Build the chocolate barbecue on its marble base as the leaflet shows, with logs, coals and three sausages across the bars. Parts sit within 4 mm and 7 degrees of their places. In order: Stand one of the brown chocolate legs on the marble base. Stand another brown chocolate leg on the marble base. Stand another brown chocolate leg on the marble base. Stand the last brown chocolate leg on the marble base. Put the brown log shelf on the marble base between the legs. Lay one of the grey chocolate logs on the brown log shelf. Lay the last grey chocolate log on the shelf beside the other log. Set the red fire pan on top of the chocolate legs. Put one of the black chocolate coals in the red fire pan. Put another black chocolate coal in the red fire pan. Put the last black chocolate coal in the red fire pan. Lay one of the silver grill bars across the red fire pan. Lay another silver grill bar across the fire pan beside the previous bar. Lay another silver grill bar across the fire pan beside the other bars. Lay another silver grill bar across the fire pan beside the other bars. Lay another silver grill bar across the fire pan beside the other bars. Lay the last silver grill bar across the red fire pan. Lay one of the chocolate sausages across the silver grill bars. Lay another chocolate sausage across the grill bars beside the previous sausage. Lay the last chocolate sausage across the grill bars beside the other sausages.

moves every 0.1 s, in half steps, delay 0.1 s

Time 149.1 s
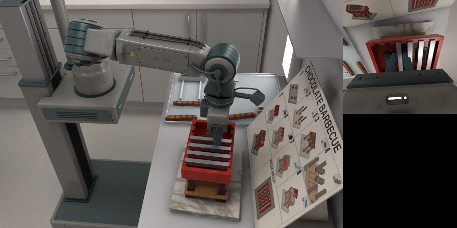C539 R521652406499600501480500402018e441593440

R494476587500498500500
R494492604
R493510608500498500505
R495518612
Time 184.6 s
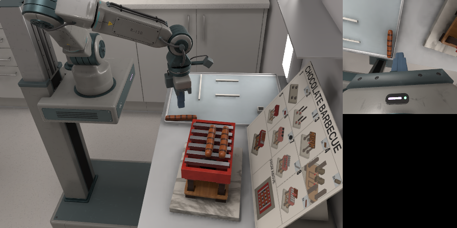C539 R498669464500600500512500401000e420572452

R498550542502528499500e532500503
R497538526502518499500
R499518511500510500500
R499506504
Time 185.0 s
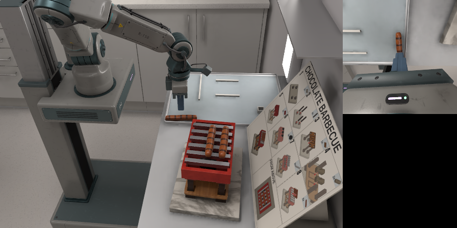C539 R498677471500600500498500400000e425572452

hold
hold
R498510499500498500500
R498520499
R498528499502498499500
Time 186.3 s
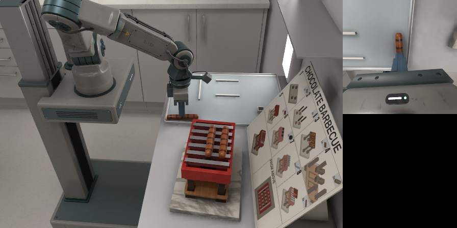C539 R499684472500600500499500400000e430575450

R505488503500500500529
R510478499
R518476497
R524476497
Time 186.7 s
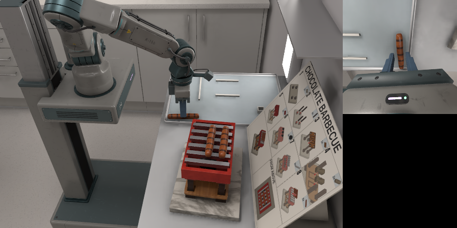C539 R500682473500600500499500400029e430574451

R522478498
R514486498
hold
hold
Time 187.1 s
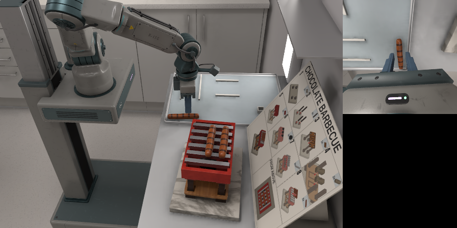C539 R504677472500600500499500400029e431574451

hold
R496508501
R492520502
R490532503500502500500
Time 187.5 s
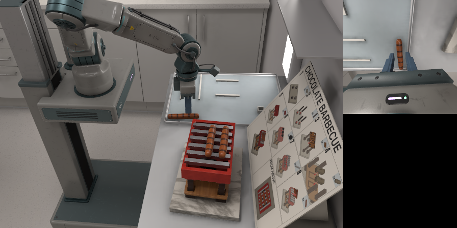C539 R504679472500600500499500400029e431574451

R492540502
R495536504
R499528502
R500514500
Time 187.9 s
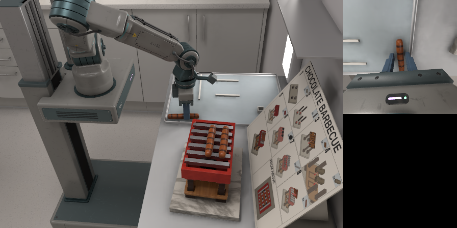C539 R503686473500600500498500400029e434577450

hold
hold
R500500500500500500471
hold
hold
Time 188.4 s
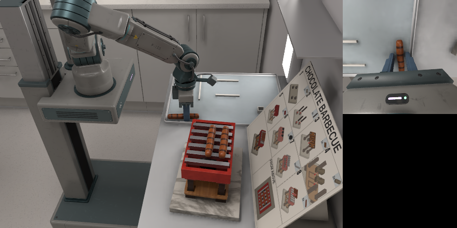C539 R503687473500600500498500400018e435577449

hold
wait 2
R500484500
R499466498500496500500
R499438490500486500500
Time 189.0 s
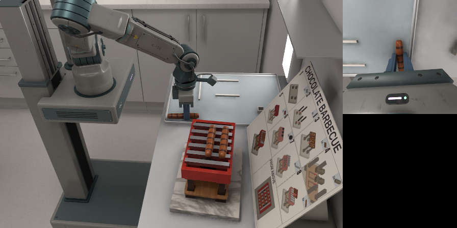C539 R503686473500600500498500400017e434577450

R498420480500474500500
R496416470500468500500
R494426464500464500500
R492440459501462502500
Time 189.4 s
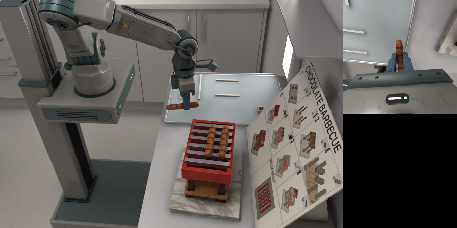C539 R502672469500600500513500401017e426573451

R491452453501462502500
R488462449500462500500
R487468446500462500500
R487472441500462500500
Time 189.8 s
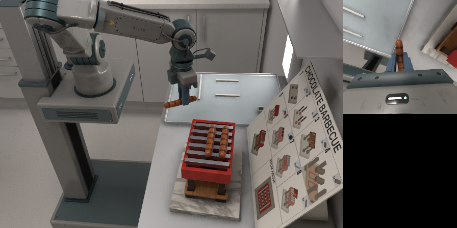C539 R500661460500600501539501408017e417575448

R491476438498464501500e474530476
R493478438498464501500e481530476
R497476438500462500500
R505476436500462500500
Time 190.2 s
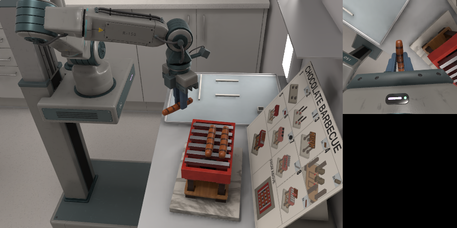C539 R498656447500600500562500422017e412581444

R508476435500462500500
R514476434498462501500
R519476430498464501500
R528474423500464500500
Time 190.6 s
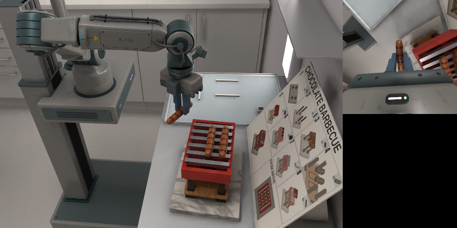C539 R500650434500600501581501442017e412586440

R534474415500464500500
R533480413498464499500
R529488419498466499500
R520498440498470499500
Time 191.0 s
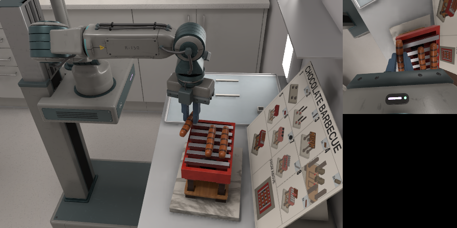C539 R506646417499600501593501464017e420592436

R512508461498478501500
R505508482498488501500
hold
hold
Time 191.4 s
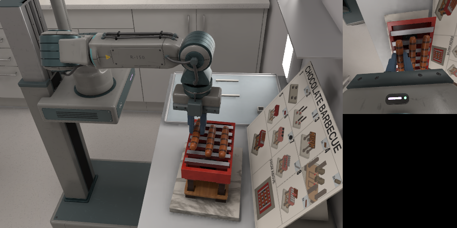C539 R508646408499600500598501480017e426596434

hold
hold
R501510502
R501518502
R502522499
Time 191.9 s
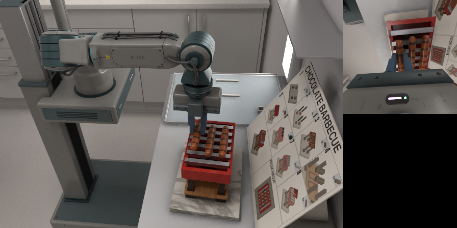C539 R509647408499600500598501480017e426597434

R502518499
R501514502
R501508502500500500510
R500502500500500500508
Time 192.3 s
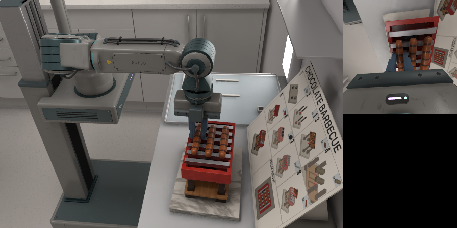C539 R509651408499600500598501480017e425598433

hold
hold
hold
hold
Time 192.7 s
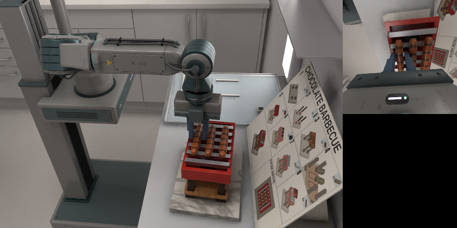C539 R509651408499600500598501480025e425598433

R500488500
R498474501
R498452501
R494436502502500499535
R474426505
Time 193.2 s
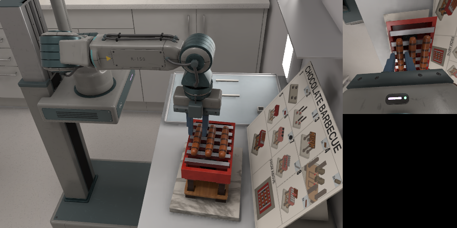C539 R509646408499600500598501480025e426596434

R451432510500500500500
R433444513e439472511
R429460514
R445476512
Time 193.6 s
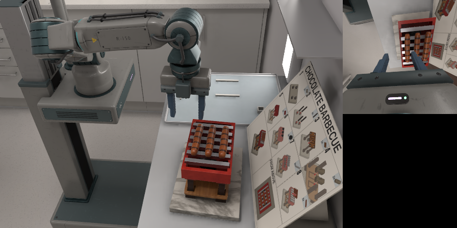C539 R500632410500600500598500480060e419590438

R463486509
R485492504
hold
R500500500
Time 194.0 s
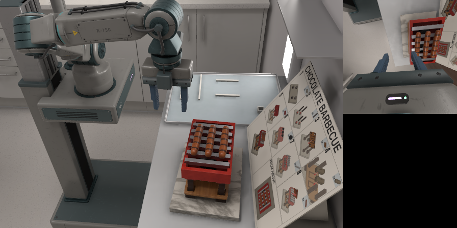C539 R492629411500600500598500480060e410587439

hold
hold
hold
hold
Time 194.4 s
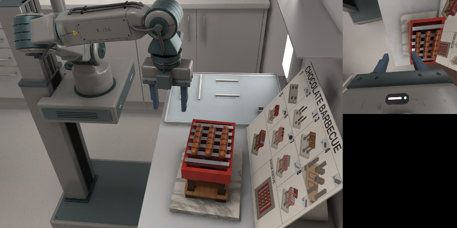C539 R492629411500600500598500480060e411587439

hold
hold
hold
hold
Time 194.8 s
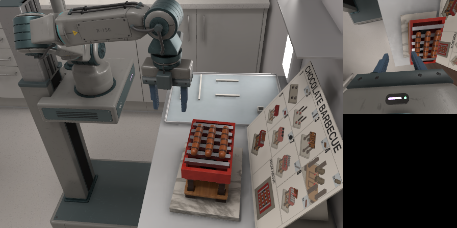C539 R492629411500600500598500480060e411587439

done
